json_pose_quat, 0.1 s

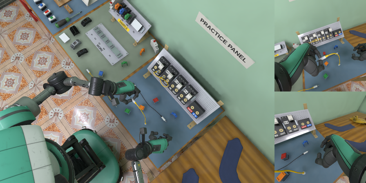R 535 -208 119, 45 35 -82, 63 -78 1, 11, tips 18 28 106, 18 66 108, 7 44 74, -10 40 66, -22 39 60. L 524 -10 229, -1 -41 -91, -100 2 0, 0, tips 18 -34 106, 19 -54 108, 7 -45 63, -10 -43 56, -22 -41 51. Base. Camera 382 -212 1125, 19 23 -95, 77 -64 0
{"right": {"position": [0.535, -0.208, 0.119], "rotation": [0.095, -0.900, -0.318, -0.284], "gripper": 0.011, "thumb": [0.018, 0.028, 0.106], "index": [0.018, 0.066, 0.108], "middle": [0.007, 0.044, 0.074], "ring": [-0.010, 0.040, 0.066], "little": [-0.022, 0.039, 0.060]}, "left": {"position": [0.524, -0.010, 0.229], "rotation": [0.151, 0.685, -0.697, 0.150], "gripper": 0.000, "thumb": [0.018, -0.034, 0.106], "index": [0.019, -0.054, 0.108], "middle": [0.007, -0.045, 0.063], "ring": [-0.010, -0.043, 0.056], "little": [-0.022, -0.041, 0.051]}, "base": [0.000, 0.000, 0.000]}

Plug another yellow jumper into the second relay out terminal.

{"right": {"position": [0.534, -0.207, 0.119], "gripper": 0.012, "little": [-0.021, 0.039, 0.060]}, "left": {"position": [0.522, -0.033, 0.265], "rotation": [0.178, 0.678, -0.691, 0.178], "thumb": [0.018, -0.036, 0.104], "index": [0.020, -0.049, 0.105], "little": [-0.021, -0.041, 0.051]}}
